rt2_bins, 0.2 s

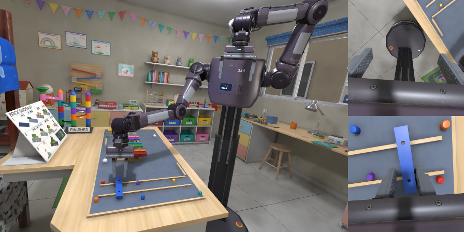R 625 -352 72, 19 16 -97, 63 -78 0, 33. L 375 26 523, 0 0 -100, 0 -100 0, 110. Base. Camera 1144 97 484, -90 -39 -20, -41 91 10

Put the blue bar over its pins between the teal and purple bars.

0 136 133 128 127 127 141 179 128 128 128 128 128 128 0 128 128 128
